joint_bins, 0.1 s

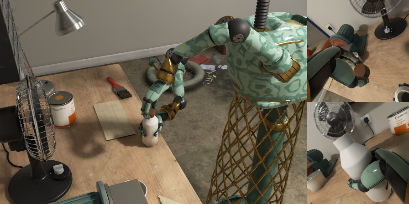R joints 57 19 74 81 -41 50 19, 495 36 73, 45 86 -25, 89 -46 3, 27, tips 11 18 102, 18 61 104, 3 55 104. L joints 135 -3 28 83 -69 -48 109, 513 95 212, 10 -12 -99, -76 -66 0, 28, tips 12 -18 104, 18 -59 105, 3 -59 105. Torso joints 782. Camera 806 1010 881, -27 -79 -55, -94 33 -2

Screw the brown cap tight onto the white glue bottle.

130 127 131 135 127 136 117 37 128 128 128 128 128 128 128 128 128 136 124 132 127 141 111 149 44 128 128 128 128 128 128 128 128 128 128
